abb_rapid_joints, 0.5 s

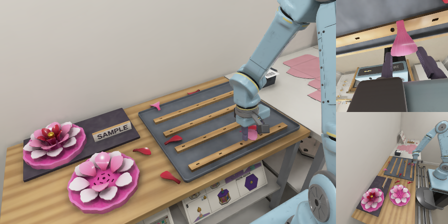R joints 29 26 23 133 -32 37 3, 391 -66 78, -13 -1 -99, 0 -100 1, 49. Torso joints 530. Base. Camera -27 386 615, 74 -32 -59, -45 -89 -8
MoveAbsJ [28.8,26.4,22.7,133.1,-32.1,37.0,3.3], vmax, fine, tool0;
g_MoveTo 48.6;
Set_torso [530.0];
Set_base [0.0,0.0,0.0];

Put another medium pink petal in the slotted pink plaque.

MoveAbsJ [32.0,24.3,28.2,131.4,-27.3,42.1,3.7], vmax, fine, tool0;
g_MoveTo 40.6;
Set_base [0.0,-0.1,0.0];
